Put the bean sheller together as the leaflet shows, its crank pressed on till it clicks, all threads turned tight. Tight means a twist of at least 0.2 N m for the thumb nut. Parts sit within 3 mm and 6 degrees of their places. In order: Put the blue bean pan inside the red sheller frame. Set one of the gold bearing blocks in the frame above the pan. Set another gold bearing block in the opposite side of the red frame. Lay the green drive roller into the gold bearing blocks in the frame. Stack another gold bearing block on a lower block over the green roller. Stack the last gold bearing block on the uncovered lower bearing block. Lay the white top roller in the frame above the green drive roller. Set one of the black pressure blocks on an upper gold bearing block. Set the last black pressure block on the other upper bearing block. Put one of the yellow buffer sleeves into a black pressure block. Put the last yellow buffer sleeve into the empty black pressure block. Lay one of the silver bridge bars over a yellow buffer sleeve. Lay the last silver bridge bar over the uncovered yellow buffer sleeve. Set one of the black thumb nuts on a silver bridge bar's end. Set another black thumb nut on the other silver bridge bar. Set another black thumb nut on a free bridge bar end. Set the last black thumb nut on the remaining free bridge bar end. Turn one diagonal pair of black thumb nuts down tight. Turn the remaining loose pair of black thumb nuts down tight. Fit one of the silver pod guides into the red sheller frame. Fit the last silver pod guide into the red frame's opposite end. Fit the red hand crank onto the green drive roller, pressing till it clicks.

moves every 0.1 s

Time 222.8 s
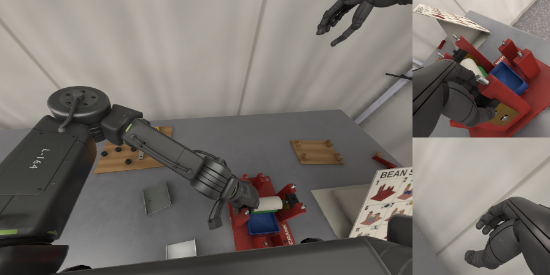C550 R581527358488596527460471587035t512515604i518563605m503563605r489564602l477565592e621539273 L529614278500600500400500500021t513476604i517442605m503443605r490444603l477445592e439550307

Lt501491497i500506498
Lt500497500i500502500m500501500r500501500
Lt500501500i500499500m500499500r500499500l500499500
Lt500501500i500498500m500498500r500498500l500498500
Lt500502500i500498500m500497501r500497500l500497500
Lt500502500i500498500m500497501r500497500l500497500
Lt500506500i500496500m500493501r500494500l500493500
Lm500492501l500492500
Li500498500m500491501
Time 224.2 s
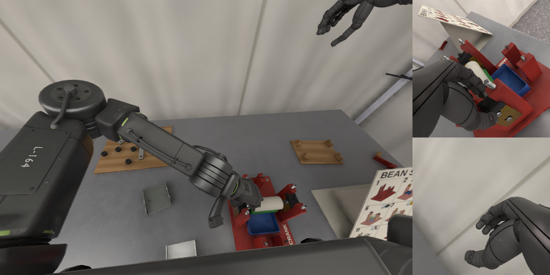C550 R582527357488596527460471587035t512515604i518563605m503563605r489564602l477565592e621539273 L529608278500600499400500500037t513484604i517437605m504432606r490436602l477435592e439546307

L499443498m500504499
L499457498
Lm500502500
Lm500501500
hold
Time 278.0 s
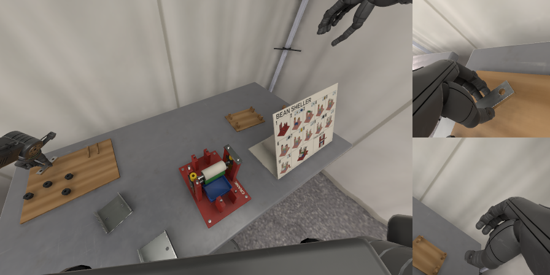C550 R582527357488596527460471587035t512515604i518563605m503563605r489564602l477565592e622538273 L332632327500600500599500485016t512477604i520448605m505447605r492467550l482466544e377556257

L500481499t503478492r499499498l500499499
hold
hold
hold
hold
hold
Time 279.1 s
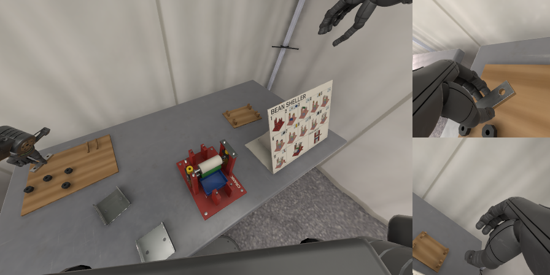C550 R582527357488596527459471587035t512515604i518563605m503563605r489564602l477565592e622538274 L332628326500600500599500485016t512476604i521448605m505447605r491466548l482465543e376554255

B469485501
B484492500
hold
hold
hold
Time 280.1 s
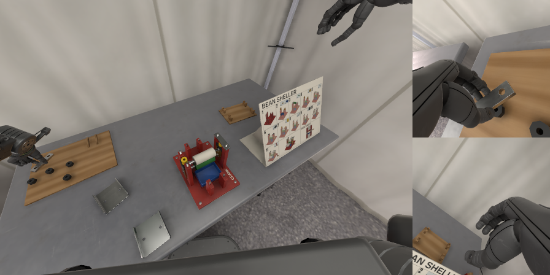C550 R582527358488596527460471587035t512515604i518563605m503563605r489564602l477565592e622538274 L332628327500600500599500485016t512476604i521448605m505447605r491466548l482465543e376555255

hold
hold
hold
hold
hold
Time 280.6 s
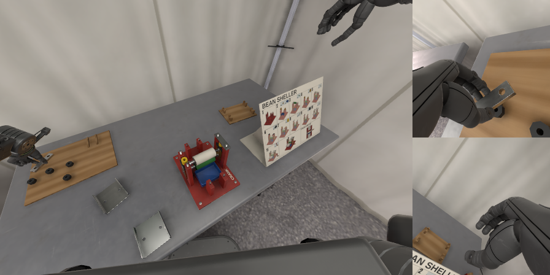C550 R582527358488596527460471587035t512515604i518563605m503563605r489564602l477565592e622538273 L332628327500600500599500485016t512476604i521448605m505447605r491466548l482465543e376555255

L517491504500508500500
L534483508500516500500t504478492i497512495r500499499l500499499
L548476511500522500500
L553474512500525500500
L555473513500526500500
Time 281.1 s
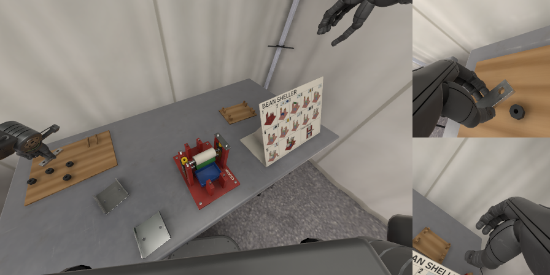C550 R582527357488596527460471587035t512515604i518563605m503563605r489564602l477565592e622538273 L344622330500600500594500466016t513476604i519447605m505447605r491465547l482465542e375553250

L555474513500526500500
L555473513500526499500
L555474513500526499500
L555473513500526499500
L555474513500526500500t501478492m500508497r500499500e501493501
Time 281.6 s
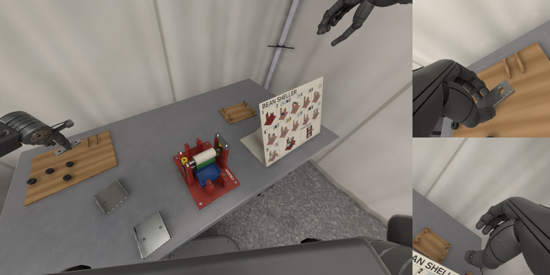C550 R582527358488596527460471587035t512515604i518563605m503563605r489564602l477565592e622538274 L367611335500600500574500433016t513476604i519447605m505447605r492465547l482465542e374551245

L555474513500526500500e502492504
L555474513500526500500e502491508
L555474513500526499500
L555474513500526499500
L555475511500526499500
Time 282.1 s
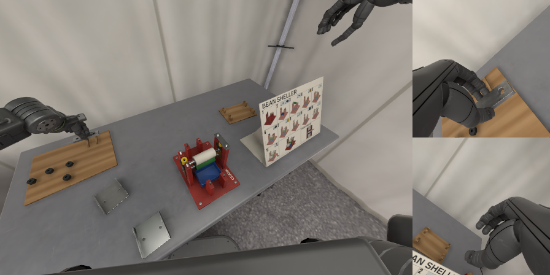C550 R582527358488596527460471587035t512515604i518563605m503563605r489564602l477565592e622538273 L389601341500600500546500411016t512476604i519447605m505447605r492464547l482464542e374548248

L555476509500526499500
L555478506500526499500
L555481503500526500500
L555484498501526500500e504490511
L555487494501526500500e504492511
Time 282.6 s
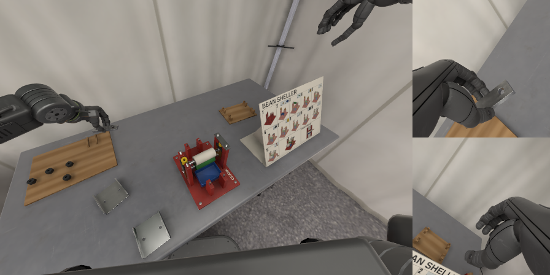C550 R582527358488596527460471587035t512515604i518563605m503563605r489564602l477565592e622538273 L411594342500600500512500401016t512476604i519447605m505447605r492464547l482464542e376546253

L555490489500526499500e504492510
L555493485500526499500
L556496481500526499500
L556497479500525499500
L557499477500525500500
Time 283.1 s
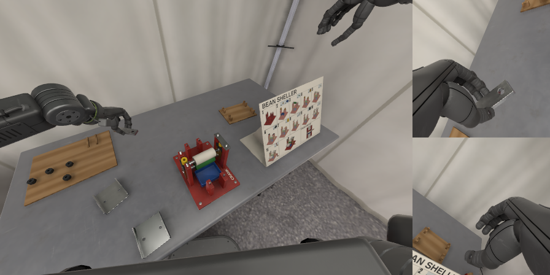C550 R582527358488596527460471587035t512515604i518563605m503563605r489564602l477565592e622538273 L433592336500600500477500403016t512476604i519447605m505447605r492464547l482464542e377544256

L557499476500525500500
L557500476500526499500
L556499476499526499500e510492521
L556500476499526499500
L556499476500526500500
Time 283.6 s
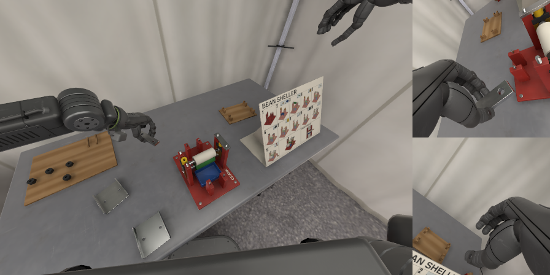C550 R582527358488596527460471587035t512515604i518563605m503563605r489564602l477565592e622538273 L455592327500600500444500417016t512476604i519447605m505447605r492464547l482464542e380541264

L557499476500526499500
L556499476500526499500
L556500476500526499500
L554502476500525500500e526494535
L545513480500520500500e523499531
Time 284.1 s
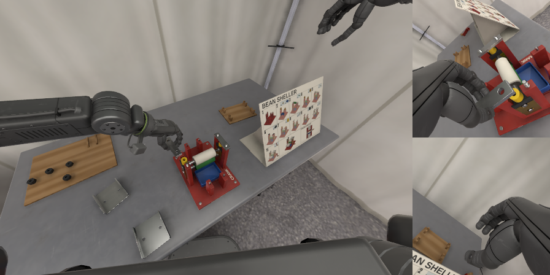C550 R582527357488596527460471587035t512515604i518563605m503563605r489564602l477565592e622539273 L478592318500600500419500442016t512476604i519447605m505447605r492464547l482464542e388539276

L532522485500514499500e519504524
L518522491500508499500e511509515
hold
hold
hold
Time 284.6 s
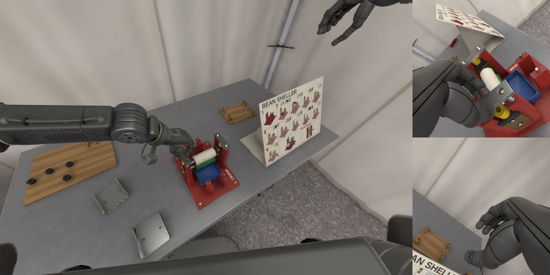C550 R582527357488596527460471587035t512515604i518563605m503563605r489564602l477565592e622538273 L484598315500600500414500450016t512476604i519447605m505447605r492464547l482464542e393541282

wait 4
L498499499i499512496m500510496
hold
hold
hold
L498500499499500500500
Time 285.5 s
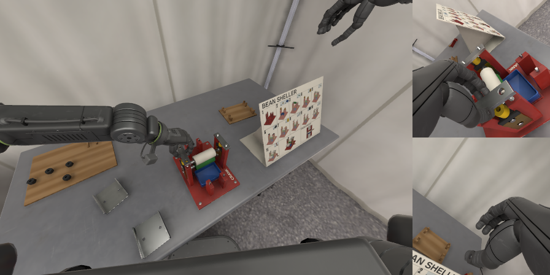C550 R582527357488596527460471587035t512515604i518563605m503563605r489564602l477565592e622538273 L484598315500600500414500450016t512476604i520447605m506447605r492464547l482464542e393541282

L498500499499499501500
hold
L499500498
L500503498
L500507498
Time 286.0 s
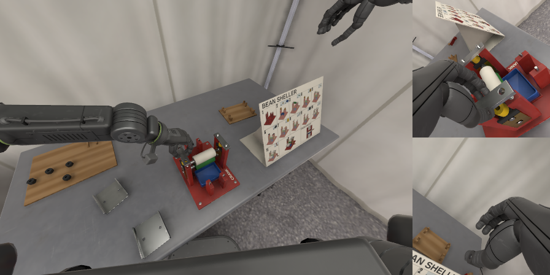C550 R582527357488596527460471587035t512515604i518563605m503563605r489564602l477565592e622538273 L483598315499600499414499449016t512476604i520447605m506447605r492464547l482464542e393541282

L500511499
L499513499
L499513499
L499513499
hold
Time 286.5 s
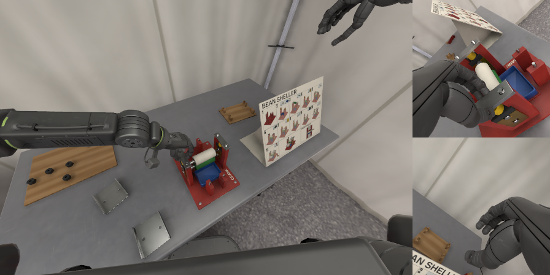C550 R582527357488596527460471587035t512515604i518563605m503563605r489564602l477565592e622538273 L483604315499600499414499449016t512476604i520447605m506447605r492464547l482464542e393544283

hold
hold
hold
L500500498t502484495i499509497m499508497
Lt501494499i500503499m500503499
Lt500501500i500499500m500499500
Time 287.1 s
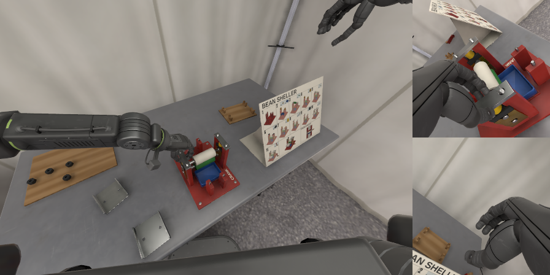C550 R582527357488596527460471587035t512515604i518563605m503563605r489564602l477565592e622538273 L483605315500600499414499449018t512477604i520447605m506446605r492464547l482464542e393544283

L499500499t500501500
Lt500501500i500498500m500498500
Lt500502500i500498500m500497500
Lt500505500i500494500m500494500r500501501l500501501
Lt500505500i500494500m500494500r500502503l501503502
Lm499496500r500502505l500501503
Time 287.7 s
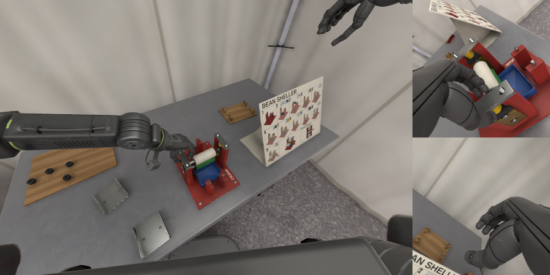C550 R582527357488596527460471587035t512515604i518563605m503563605r489564602l477565592e622538273 L483605315499600499414499449029t512482604i520441605m506440605r492465548l482466543e393545283

Lt501501500l500501505
L499497499i500499500
L498482499r500500502
L494467499500499500500
L477464499500495500500r500500502l500500501
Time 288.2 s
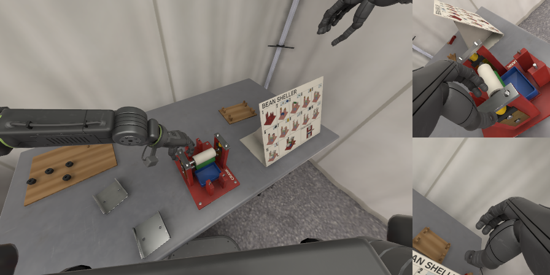C550 R582527357488596527460471587035t512515604i518563605m503563605r489564602l477565592e622538273 L482599315499600499414499449032t513483604i520439605m505438605r492466553l482467548e392543282

L457472499500491500500e472489461
L440484498500487500500r500500502l501500501
L431492498500486500500
L428497498500485500500
L427500498500485500500l500500501
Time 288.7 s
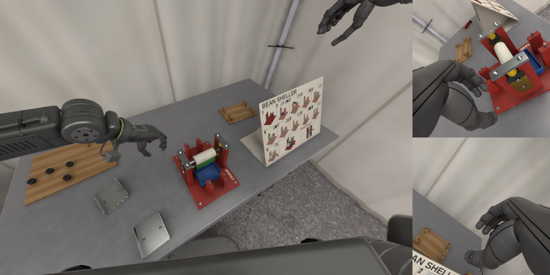C550 R582527358488596527460471587035t512515604i518563605m503563605r489564602l477565592e622538274 L459593315500600499424500435032t513483604i520439605m505438605r492466555l482467549e380542263

L427501499500484500500
L427501499500484500500
L427502499500484501500
L427505498500484501500t500503500i500497500m500497500
L427508498499484501500i500496500m500496500
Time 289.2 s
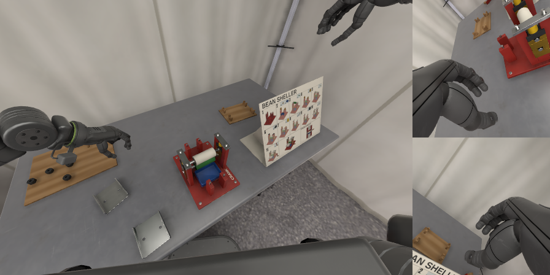C550 R582527358488596527460471587035t512515604i518563605m503563605r489564602l477565592e622538274 L431594316501600500440500420034t513484604i520437605m505437605r492466555l482467550e373549239

L427512499500484501500t500503500i500497500m500497500
L429516499500484501500
L430520498500484501500
L431524498500484501500
L432527498500484501500e503508481
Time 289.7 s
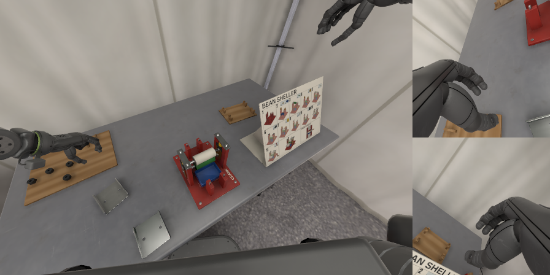C550 R582527358488596527460471587035t512515604i518563605m503563605r489564602l477565592e622538274 L403601316501600500459500409038t513486604i520435605m505435605r492466555l482467550e373553225

L433530499500484501500e503508487
L434531499500484501500
L434531499500485501500
L434532498500485501500
L434532498500484501500
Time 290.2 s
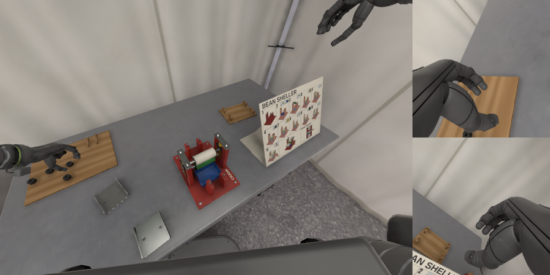C550 R582527358488596527460471587035t512515604i518563605m503563605r489564602l477565592e622538274 L377614316501600499479500402038t513486604i520435605m505435605r492466555l482467550e373556221

L435532499500484501500
L435532499500484502500
L438529499500485502500
L454521499500489502500
L474511499
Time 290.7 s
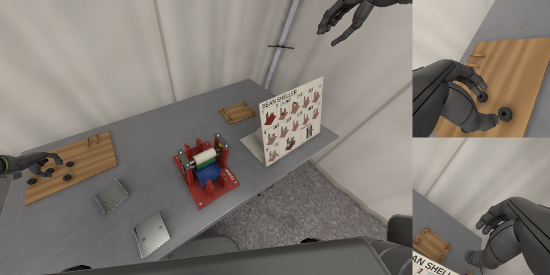C550 R582527358488596527460471587035t512515604i518563605m503563605r489564602l477565592e622538274 L354625316501600499498499400038t513486604i520435605m505435605r492466555l482467550e373555226

hold
hold
hold
hold
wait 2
L502500500
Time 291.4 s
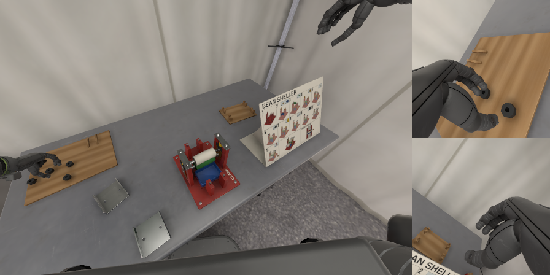C550 R582527358488596527460471587035t512515604i518563605m503563605r489564602l477565592e622538274 L353626316500600500499500400038t513486604i520435605m505435605r492466555l482467550e373555227

hold
hold
L501499499
hold
hold
L501515499501498500500
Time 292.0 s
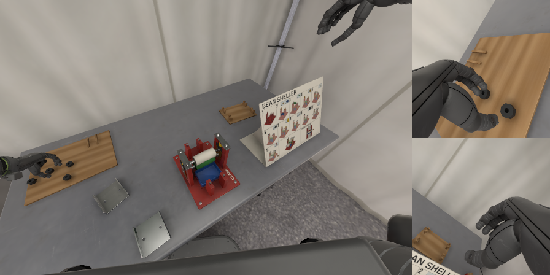C550 R582527358488596527460471587035t512515604i518563605m503563605r489564602l477565592e622538274 L353626316500600500499500400038t513486604i520435605m505435605r492466555l482467550e373555227

L502531498501496500500
L502542498
L501541499
L500533499
L500524499
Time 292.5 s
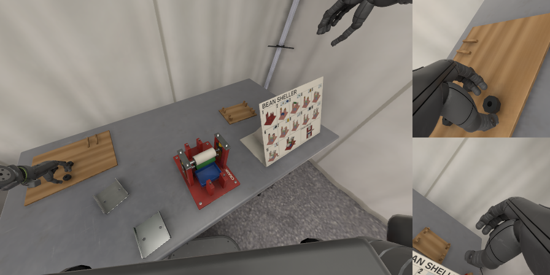C550 R582527358488596527460471587035t512515604i518563605m503563605r489564602l477565592e622538274 L353639316500600500503500400038t513486604i520435605m505435605r492466555l482467550e373556233

L500514499
hold
hold
Lt500496500i500503500m500503500
Lt500494500i500505500m500505500
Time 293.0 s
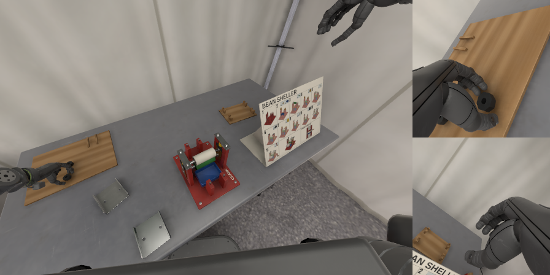C550 R582527358488596527460471587035t512515604i518563605m503563605r489564602l477565592e622538274 L353643316500600500503500400035t513485604i520436605m505436605r492466555l482467550e373556236

Li500505500m500505500
Lt500495500i500505500m500505500
Lt500496500i500505500m500505500
Lt500496500i500505500m500505500
Lt500496500i500505500m500505500
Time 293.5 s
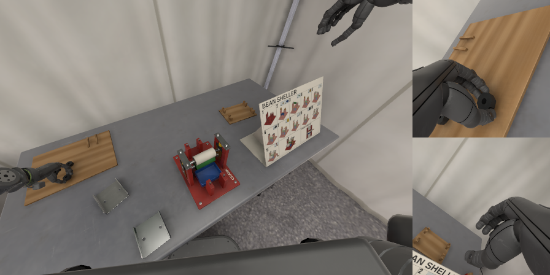C550 R582527358488596527460471587035t512515604i518563605m503563605r489564602l477565592e622538274 L353643316500600500503500400022t513479605i520444605m505444606r492466555l482467550e373556236

Lt500501500i500501500m500505500
Lt500492498i499503499m500503498l500500499
Lt501483495i499507498m500506497r500500498l500500498
Lt502479493i499509497m500507496
L501494499t502484496i499507498m500506498r500500497l501500498
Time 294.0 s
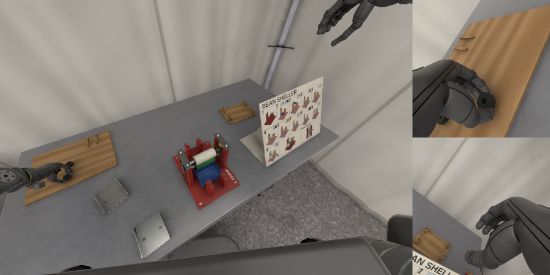C550 R582527358488596527460471587035t512515604i518563605m503563605r489564602l477565592e622538274 L353643316500600500503500400019t512477604i520445605m505445605r492466554l482467548e373556236

L501488499t502485496i499508498m500507498l501499498
L501478499r500500498
L501469499t502484495i499509497m499508497r500500498l500500498
L500461499
L500458499i498509497r500500498l500500498
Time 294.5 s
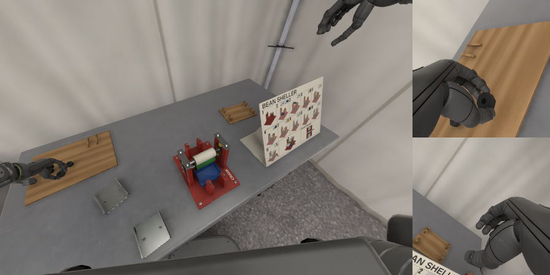C550 R582527358488596527460471587035t512515604i518563605m503563605r489564602l477565592e622538274 L353633316500600500503500400019t513477604i521445605m505445605r492466551l482466546e372555231

L500468499t502483495m500508497r500500498
Lr500500498l500499498
L501493499t502482494i498509497r500499498
Li498510497
Lt502481494m500509496l500499499
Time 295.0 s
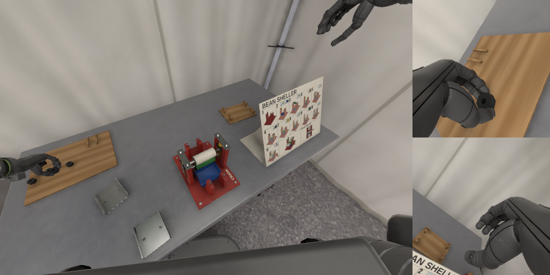C550 R582527358488596527460471587035t512515604i518563605m503563605r489564602l477565592e622538274 L353627316500600500503500400019t513477604i520445605m505445605r492466548l482465544e373555227

Lr500499499
L512496500500503500500t502480493
L533490501500509500500i499511497
L553484502500514500500t502479493r499499499
L565481503500518500500
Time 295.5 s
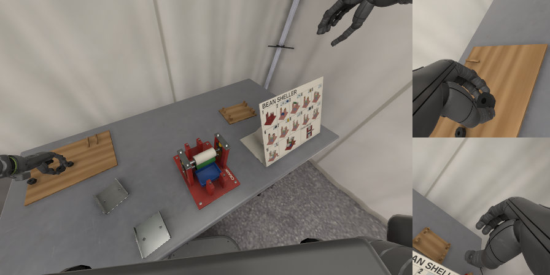C550 R582527358488596527460471587035t512515604i518563605m503563605r489564602l477565592e622538274 L364624316500600500493500400018t513476604i521445605m505446605r492465547l482465543e373555225

L570480502500519500500m500510496
L571479503500520499500
L571479503500520499500
L571480503500520499500
L572480502500520499500
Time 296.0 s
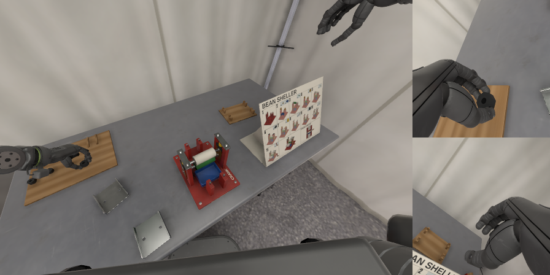C550 R582527358488596527460471587035t512515604i518563605m503563605r489564602l477565592e622538274 L391616318500600500467500406018t513476604i521445605m505446605r491464547l482464543e373554224

L572480502500520499500
L572479502500520499500
L571479503500520499500
L571480503499520499500
L571480503499520499500
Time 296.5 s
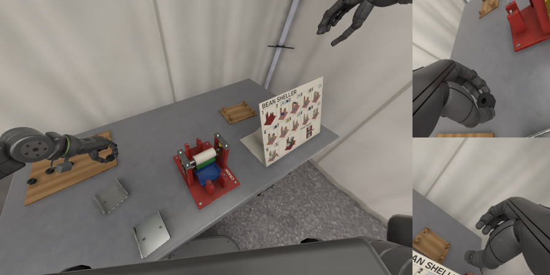C550 R582527358488596527460471587035t512515604i518563605m503563605r489564602l477565592e622538274 L419608319500600500443500418018t513476604i521445605m505446605r491464547l482464543e372553233

Re500500500 L571480502500519499500e504490544
L571480502500519499500
L571480502500519499500
L571480502500520500500t503479492i497512496
L571479502500520500500
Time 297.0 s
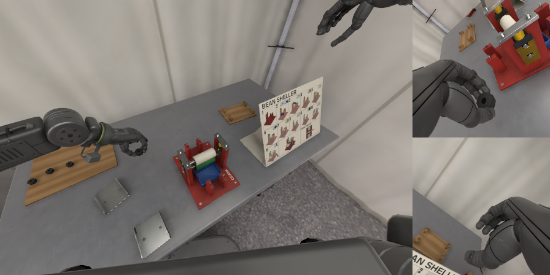C550 R582527358488596527460471587035t512515604i518563605m503563605r489564602l477565592e622539274 L447601320500600499423500436018t513476604i520445605m505446605r491464547l482464543e375549252

L570479502500520499500e524485558
L570480502500519499500e529483558
L570480502500519499500
L562489502500517499500
L548504501500513499500
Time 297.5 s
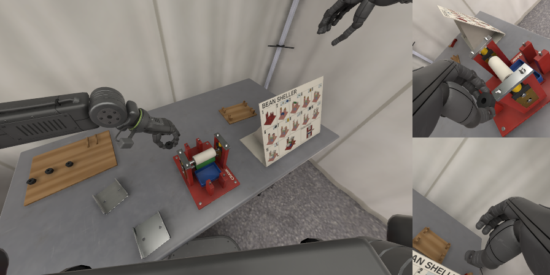C550 R582527358488596527460471587035t512515604i518563605m503563605r489564602l477565592e622538274 L474593321500600499410499457018t513476604i520445605m505446605r491464547l482464543e386542275

L530515500500509499500
L515514499
hold
Lt501479493
hold
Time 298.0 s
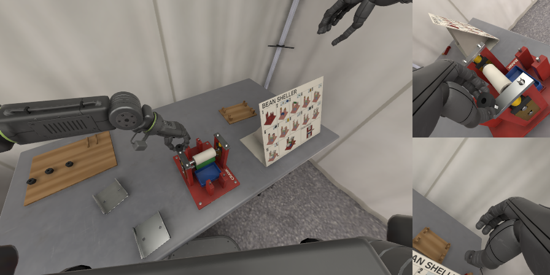C550 R582527357488596527460471587035t512515604i518563605m503563605r489564602l477565592e622539274 L480597321500600499407500463018t513476604i520445605m505446605r491464547l482464543e391544281

hold
hold
hold
L498499499
hold
hold
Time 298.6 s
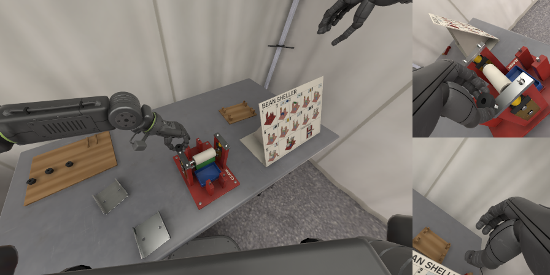C550 R582527357488596527460471587035t512515604i518563605m503563605r489564602l477565592e622538274 L479597321500600499407500463018t512477604i520445605m505446605r491464547l482464543e391544281

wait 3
L499500499
hold
L498502498
L498504497
L499505498
L500504499
L500503501
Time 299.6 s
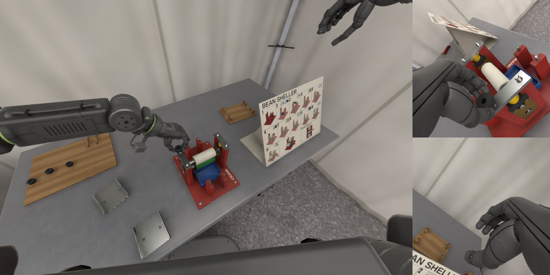C550 R582527357488596527460471587035t512515604i518563605m503563605r489564602l477565592e622538274 L479599321500600499407500463018t512477604i520445605m505446605r491464547l482464543e391545281

L500503501
L500503500
L500504499
L499505498
L499506499500503500500
